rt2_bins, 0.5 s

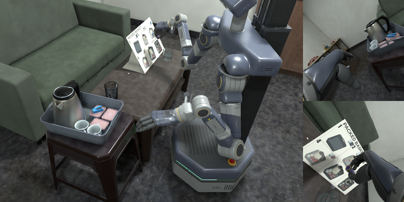R 340 -657 643, 12 -38 -92, 93 -28 23, 14, tips 15 31 124, 24 62 126, 7 59 125, -10 41 60, -21 40 54. L 420 348 700, 40 0 -91, -91 0 -40, 96, tips 15 12 123, 21 -106 124, 4 -106 125, -13 -107 122, -28 -104 102. Base. Camera 460 1090 1477, -4 -77 -64, -100 2 3

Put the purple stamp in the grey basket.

0 183 201 155 134 110 156 255 128 128 128 128 128 128 128 128 128 128 128 128 128 128 128 128 128 128 128 128 128 0 128 128 128 128 128 128 128 128 128 128 128 128 128 128 128 128 128 128
